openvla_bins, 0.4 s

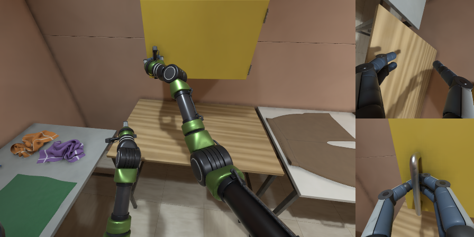R -117 -293 748, -17 -62 77, 99 -11 13, 0, tips 0 -2 141, 12 4 145, -12 3 145. L -260 83 776, -32 3 95, -8 -100 0, 76, tips 0 47 146, 12 -45 147, -12 -45 147. Base. Head 7 39. Camera 1475, 0 -78 -63

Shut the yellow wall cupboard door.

128 123 134 128 131 130 1 128 126 129 128 129 128 128 129 128 128 128 128 128 128 128 153 128 128 128 128 128 128 128 128 128 128 128 128 128 128
